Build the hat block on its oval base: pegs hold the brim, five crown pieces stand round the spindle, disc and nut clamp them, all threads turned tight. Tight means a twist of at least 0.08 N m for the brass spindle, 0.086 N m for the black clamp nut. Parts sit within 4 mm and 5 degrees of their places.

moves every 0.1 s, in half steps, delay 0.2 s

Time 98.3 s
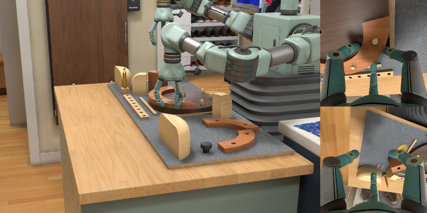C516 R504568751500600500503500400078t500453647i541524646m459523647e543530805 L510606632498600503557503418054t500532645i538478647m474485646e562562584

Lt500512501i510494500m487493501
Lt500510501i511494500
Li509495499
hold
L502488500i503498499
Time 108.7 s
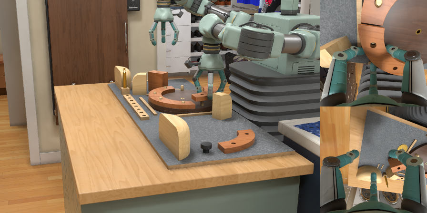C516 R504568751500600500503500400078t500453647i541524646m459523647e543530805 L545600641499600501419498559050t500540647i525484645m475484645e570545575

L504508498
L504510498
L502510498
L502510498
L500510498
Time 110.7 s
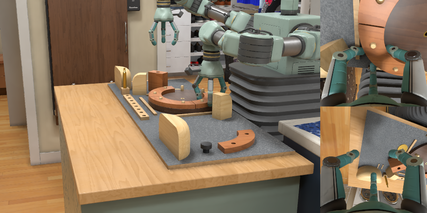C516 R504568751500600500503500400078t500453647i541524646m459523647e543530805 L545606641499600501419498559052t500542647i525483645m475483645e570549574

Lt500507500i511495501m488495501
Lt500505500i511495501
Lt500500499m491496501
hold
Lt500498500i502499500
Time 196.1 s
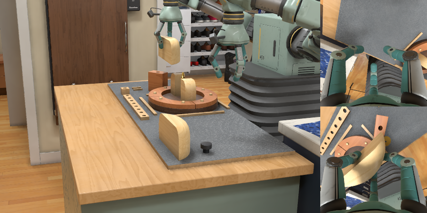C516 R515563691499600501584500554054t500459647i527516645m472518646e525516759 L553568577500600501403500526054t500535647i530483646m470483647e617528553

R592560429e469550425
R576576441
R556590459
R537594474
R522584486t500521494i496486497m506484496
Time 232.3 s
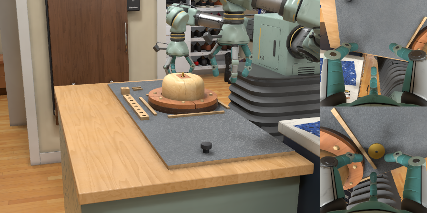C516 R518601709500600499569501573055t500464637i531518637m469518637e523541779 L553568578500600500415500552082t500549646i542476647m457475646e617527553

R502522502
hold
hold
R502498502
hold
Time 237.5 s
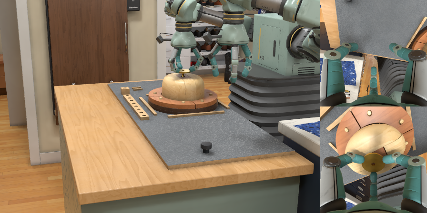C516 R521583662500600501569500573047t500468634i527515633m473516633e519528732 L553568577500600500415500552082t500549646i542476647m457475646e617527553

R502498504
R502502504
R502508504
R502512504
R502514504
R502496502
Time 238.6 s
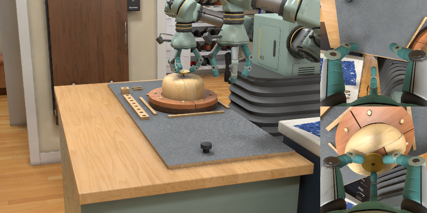C516 R521584662500600501569500573047t500468633i527515633m473516633e519529732 L553568577500600500415500552082t500549646i542476647m457475646e617527553

R502494504
R502490504
R502488504
hold
hold
hold
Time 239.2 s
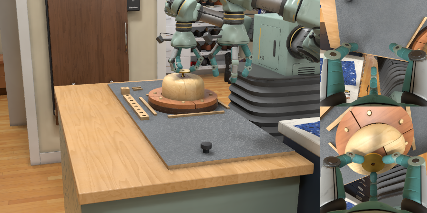C516 R522583662500600501569500573047t500468633i527515633m473516633e519528732 L553568577500600500415500552082t500549646i542476647m457475646e617527553

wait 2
R502500504
R502504504
R502508504
R502510504
R502510502
R502510502
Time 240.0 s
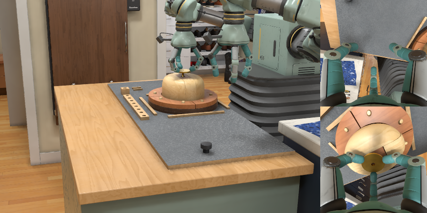C516 R522583662500600501569500573047t500468633i527515633m473516633e519528732 L553568577500600500415500552082t500549646i542476647m457475646e617527553

R502510502
R502510502
R502512502
R502510502
hold
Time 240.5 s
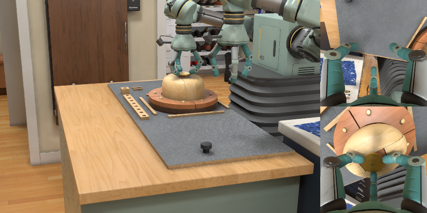C516 R522586662500600501569500573047t500468633i527515633m473516633e519530732 L553568577500600500415500552082t500549646i542476647m457475646e617527553

hold
hold
Rt500503499i498498499m503497499
Rt500501500i499500500m501500500
Rt500499500i501501500m499501500
Rt500497503i503502502m497502502
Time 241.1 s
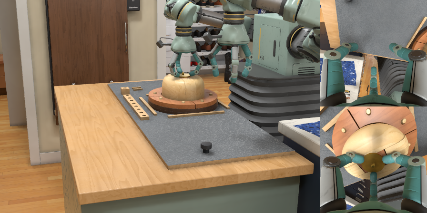C516 R521587662500600501569500573047t500468634i527515633m473516633e518531732 L553568577500600500415500552082t500549646i542476647m457475646e617527553

Rt500495506i504502504m496502504
Rt500497504i505503506m495503506
Rt500494504
hold
Rt500495501
Rt500498498i501502501m497501501
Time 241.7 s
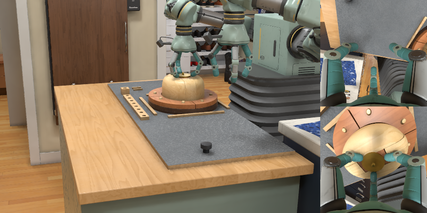C516 R522587662499600500569500573056t500464639i532518639m469518638e518531732 L553568577500600500415500552082t500549646i542476647m457475646e617527553

R500496504t500500497m497501502 L498502496500496500500t500492500i493504500m507504500
R502478504t500501498m497501502 L491510485500486500500t500488500i490506500m511506500
R501462512t500500502 L481524466500470500500t500488500i490506500m510506500
R497456530m499501500 L469538447500454500500m507504500
R490460561m501500499 L461552430500442500500t500496500i494503499m506503499
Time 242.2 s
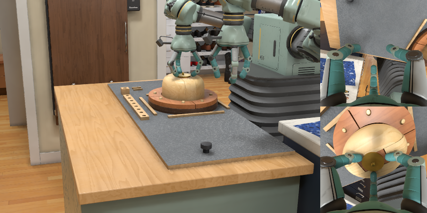C516 R521586662500600501569500573060t500463636i533519639m467519640e518530732 L552569576500600500413500549065t500540646i535480647m465480647e617528553

R482464603t500500501i500499500 L454560419500434500500i498501500m502501500
R476466636 L450566415498430500500t500498499i496502499m503502499
R472466660 L450568415498428500500t500492498i489506497m510506497
R473470670 L452570415498428500500t500499500i498501500m501501500
R472470672 L452572415498430502500t500494499i493504498m507504498
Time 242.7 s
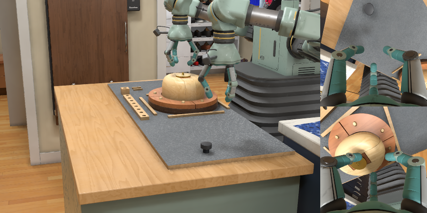C516 R517577682499600500569500573060t500462639i533519639m467519639e520524752 L543583559501600501400501503046t500532645i526485645m473485645e612535552

R470472672 L456570421498434502500t500502502i504498502m497498502
R470474672500500500500 L463568432498444502500t500502501
R470476672 L471560447498456502500
R470476672 L480550464498470502500
R471478664 L488534481500480502500
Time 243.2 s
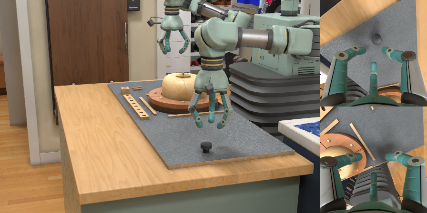C516 R510572717499600500569501573060t500462639i533519639m467519639e531524784 L534598543501600500409501460046t500532646i527485647m473485647e604543553

R475480650 L495518491
R479484629 L500506498500496500500
R484486599
R489490567
hold
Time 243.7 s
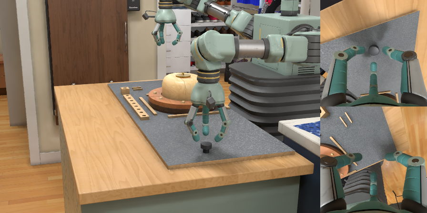C516 R505569744500600499569501573060t500462639i533519639m467519639e542525801 L532602540500600500412500452047t500532646i527484647m473484647e602545554

R499496514
L502498500
R502498500500500500500
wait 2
L502504502
L502514502500500502500
L502524502
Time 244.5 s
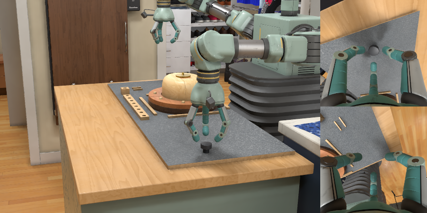C516 R504568751500600500569500573060t500462639i533519639m467519639e546526805 L532602540500600500412500452047t500532646i527484647m473484647e601545554

L502530500
L502528500
L502522502
L502514502
hold
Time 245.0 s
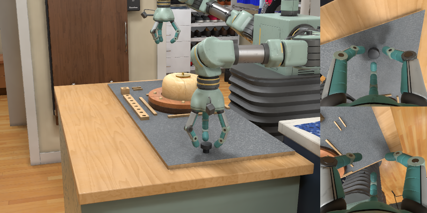C516 R504568751500600500569500573060t500462639i533519639m467519639e546526805 L532607540500600500412500452047t500532646i527484647m473484647e602548554

hold
Lt500497500i497502500m503502500
Lt500489500i489506500m510506500
Lt500489500i489506500m511506500
Lt500488500i489506500m511506500
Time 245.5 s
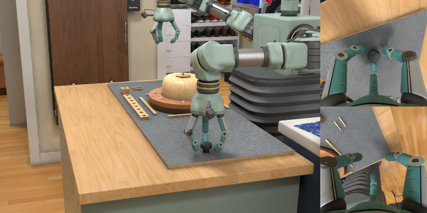C516 R504568751500600500569500573060t500462639i533519639m467519639e546526805 L532609540500600500412500452046t500531646i527485647m473485647e602549553

Lt500498499i496503498m504502498
Lt500493496i489506493m510506494
Lt500488493i483510489m516509490
Lt500487494i482510490m517509491
Li483510491
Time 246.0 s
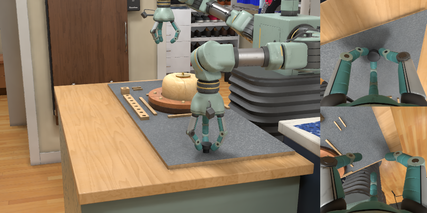C516 R504568751500600500569500573060t500462639i533519639m467519639e546526805 L532609540500600500412500452027t500522646i518490646m482490646e602549553

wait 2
L502484500
L502474504
L500462520500492500500
L500460544500484500500
L496456576500470500500
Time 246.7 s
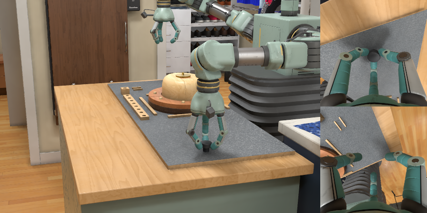C516 R504568751500600500569500573060t500462639i533519639m467519639e546526805 L532607540500600500412500452026t500521646i518490646m482490646e602548553

L495454604500458500500
L492452622500450500500
L493454632500446500500
L492456634500444500500
L492456634500444500500
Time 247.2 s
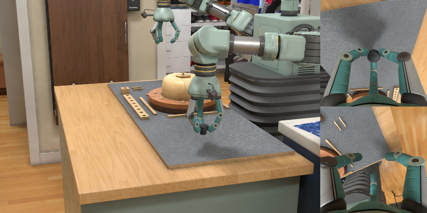C516 R504568751500600500569500573060t500462639i533519639m467519639e546526805 L531600555499600500424499435026t500521646i518490646m482490646e602545554

L490458634500444500500
L490458634502444500500
L492460634502444500500
L492460634502444498500
L492462634502444498500
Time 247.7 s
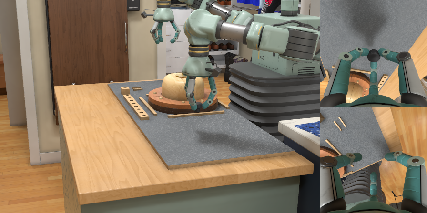C516 R504568751500600500569500573060t500462639i533519639m467519639e546526805 L528590585499600499459499409026t500521646i518490646m482490646e592542559

L492462634500444500500
L492464634500444500500
L492464634500444500500
L492466636502444500500
L492466636502444500500
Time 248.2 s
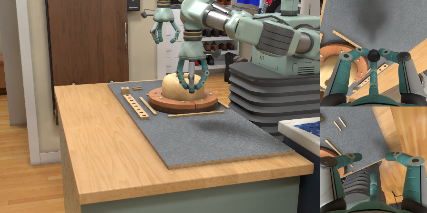C516 R504568751500600500569500573060t500462639i533519639m467519639e546526805 L526583612500600499497499400026t500521646i518490646m482490646e577539570

L492468636502444500500
L492468634500444500500
L493472632500444500500
L493476628500446500500
L495482612502452502500
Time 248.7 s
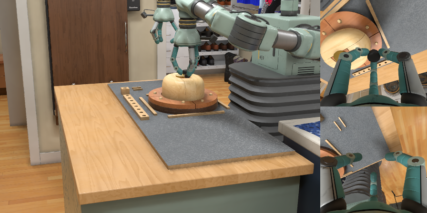C516 R504568751500600500569500573060t500462639i533519639m467519639e546526805 L523577638500600499532499405026t500521646i518490646m482490646e564538584

R504496498 L496492594502460500500t500487494i484510491
L498504562502472500500
L500514536502484500500
L503514514
L504508504
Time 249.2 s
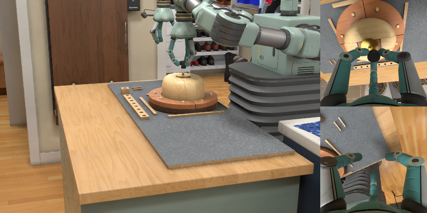C516 R504568751500600500569500573060t500462639i533519639m467519639e546526805 L521575661501600499562499421026t500521646i518490646m482490646e553538603

hold
hold
hold
hold
hold
L503498494
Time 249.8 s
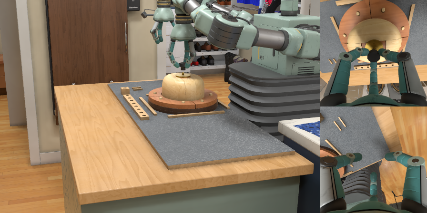C516 R504568751500600500569500573060t500462639i533519639m467519639e546526805 L521577662500600500563500422026t500521646i518490646m482490646e552540603

hold
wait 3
L504500498498498502500
L504504500
L504510500496500504500
L504512500
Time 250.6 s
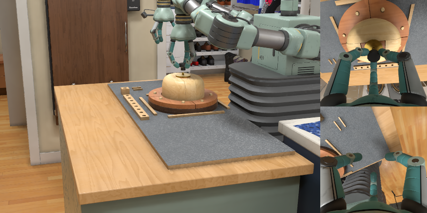C516 R504568751500600500569500573060t500462639i533519639m467519639e546526805 L521577662500600500563500422026t500521646i518490646m482490646e552540603

L502514500
L502512498
L502512498
L502510498
hold
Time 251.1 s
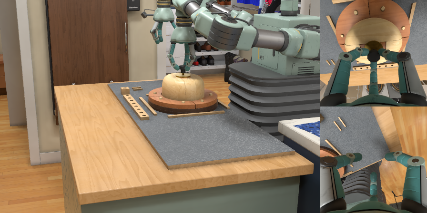C516 R504568751500600500569500573060t500462639i533519639m467519639e546526805 L521580662499600498563499422026t500521646i518490646m482490646e552542603

L504498498
hold
hold
hold
hold
hold
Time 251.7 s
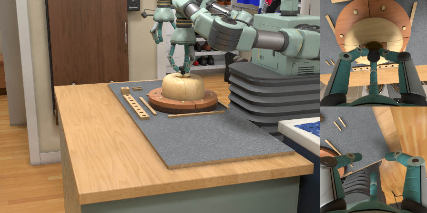C516 R504568751500600500569500573060t500462639i533519639m467519639e546526805 L521580662499600498563499422026t500521646i518490646m482490646e552542603

L504498498500546500500i485511492
L504498498500592500500
L504498498500632500500
L504498498500644500500
L504498498500648500500
L504498496502650500500
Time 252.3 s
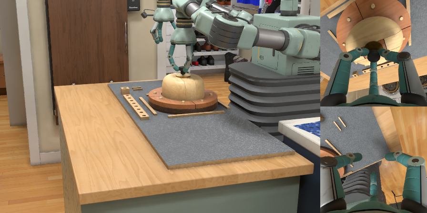C516 R504568751500600500569500573060t500462639i533519639m467519639e546526805 L521580662498600498529499404026t500521646i518490646m482490646e553539602

L504498496502650500500e509482491
L502498496502650500500
L502498498500648502500
L502498498500648502500
L502498498500648502500
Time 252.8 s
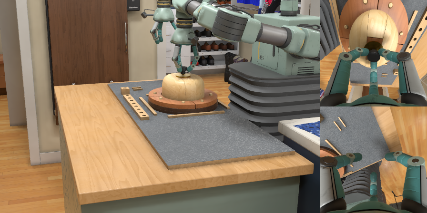C516 R504568751500600500569500573060t500462639i533519639m467519639e546526805 L521580662498600501431500427026t500521646i518490646m482490646e555534600

L502498498500648500500
L502498498500648500500
L502498498500648500500
L502498498502650500500
L502498498502650500500e499486510
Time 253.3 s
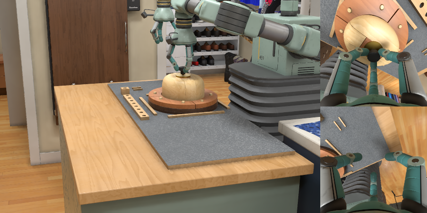C516 R504568751500600500569500573060t500462639i533519639m467519639e546526805 L521580662500600502406499533026t500521646i518490646m482490646e557527600

L502498498500650500500
L502498500500648500500
L504498500500648500500
L504498500502648500500
L504498498502650500500
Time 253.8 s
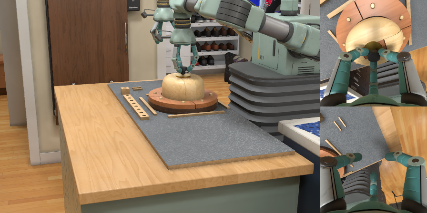C516 R504568751500600500569500573060t500462639i533519639m467519639e546526805 L521580662502600501472500596026t500521646i518490646m482490646e558524601

L504498498500650500500
L504498498500650500500
L504498500500648500500
L504498500500648500500
L504498498500642500500t500490496i488508495m512507494
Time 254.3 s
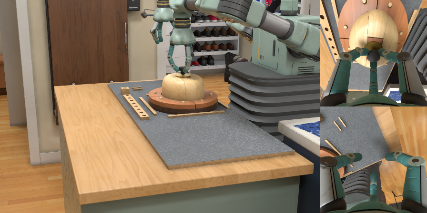C516 R504568751500600500569500573060t500462639i533519639m467519639e546526805 L521580662502600499570499572026t500521646i518490646m482490646e559520603

L504498498500600500500t500497499i496503498m504502498
L504498498500544500500t500501500i501500500m499500500e496506504
L504500498500470500500t500502500i502499500m498499500
L502500498500412500500t500503500i503499500m498499500
L502498498500374500500t500504500i503499500m498499500
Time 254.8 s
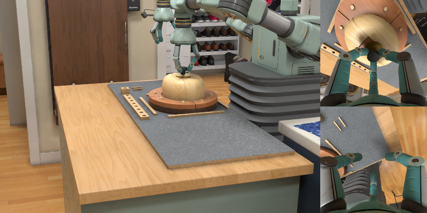C516 R504568751500600500569500573060t500462639i533519639m467519639e546526805 L521580662500600497600499497029t500522646i520489647m481489647e559518604

L500496498500358500500t500502500m498499500
L502496498500354500500t500501500i502499500m497498500
L502498498500354500500t500501500i502499500
L504498498500354502500t500502501i501499500
L504498498500356502500e493524493
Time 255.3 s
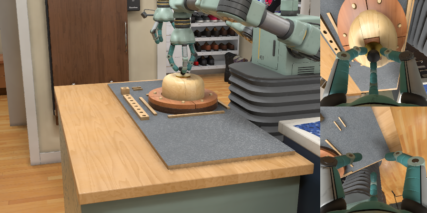C516 R504568751500600500569500573060t500462639i533519639m467519639e546526805 L521580662502600499574499568036t500526646i523487647m478487647e558520603

L504498498500354502500m499500500
L502498498500354500500
L502498498500354500500
L502498498500354500500
L504498498498354500500
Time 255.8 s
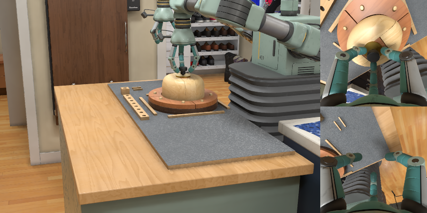C516 R504568751500600500569500573060t500462639i533519639m467519639e546526805 L521581662502600501480500598039t500528647i524487647m476486647e558524601

L504498498498354500500e492526497
L504498498498356500500
L502498498500356500500
L502498498500356502500
L502498498500354500500
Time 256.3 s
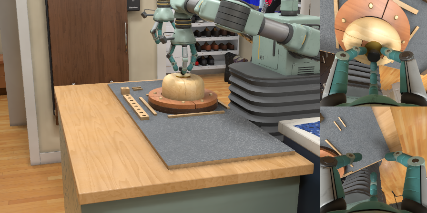C516 R504568751500600500569500573060t500462639i533519639m467519639e546526805 L522581662501600502406500533039t500528647i524487647m476486647e557528600

L504498500498354500500
L504496500500354500500
L504498500500354500500e487532509
L502498498500354500500
L502498498500354498500
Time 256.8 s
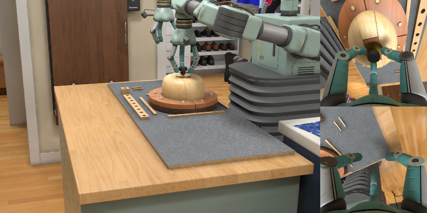C516 R504568751500600500569500573060t500462639i533519639m467519639e546526805 L521580662499600501423500436039t500528647i524487647m476486647e555532600

L502498498500354498500
L504498498500356500500
L504498498500356500500t500495500i496502500m504502500
L504498498500356500500t500494500i495502500
L502498500500362500500t500494500i495502500m504502500e489536513
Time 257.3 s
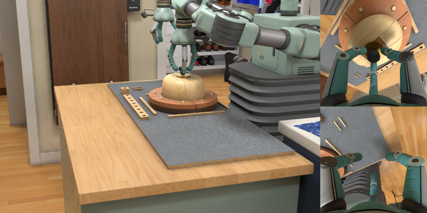C516 R504568751500600500569500573060t500462639i533519639m467519639e546526805 L521580662499600500525500403039t500528647i524487647m476486647e553540601

L502498500500402500500t500494500i495503500m504503500
L502498500500450500500t500494500i499501500m504503500
L502498498t500496498i496502498m504502498
Lt500491495i489506494m510506494
Lt500486493i482510491m516509491
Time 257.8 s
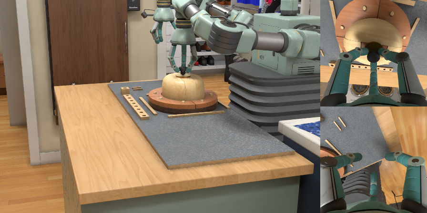C516 R504568751500600500569500573060t500462639i533519639m467519639e546526805 L522580662500600499583500444028t500521648i520489647m480489647e552544603

Lt500485493i482510490m517510491
hold
hold
L502496498500550500500i483510491
L502496498500598500500
L502496498502640500500
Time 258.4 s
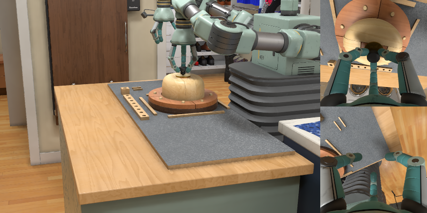C516 R504568751500600500569500573060t500462639i533519639m467519639e546526805 L521581662500600499580500441026t500520646i518489646m481489646e552544603

L502496498502652500500
L502498498502654500500
L502496500500656500500
L504498500500656500500e506474501
L504496500500656500500
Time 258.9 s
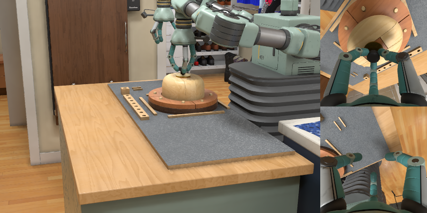C516 R504568751500600500569500573060t500462639i533519639m467519639e546526805 L521581662500600500491500400026t500520646i518489646m481489646e554537601

L504498498502656500500
L504496498502656500500
L504496498502656500500
L504496500500656500500
L504498498500656500500
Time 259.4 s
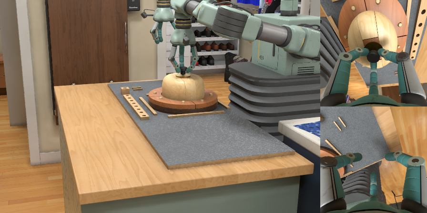C516 R504568751500600500569500573060t500462639i533519639m467519639e546526805 L521581662500600501407500464026t500520646i518489646m481490646e556531601

L504498498500656500500
L504498498500656500500
L504496498500656500500e504486504
L504496498500656500500
L504498498500656500500
